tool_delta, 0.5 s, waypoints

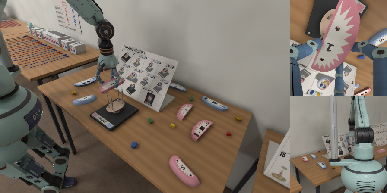R -160 411 693, 1 100 0, -77 0 64, 54, tips 0 -43 147, 25 16 145, -27 18 145. Base. Camera 598, 2 58 81, 100 -4 0

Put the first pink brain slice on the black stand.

R499505509503499500484t500522494i499486497m504484496 B500500500
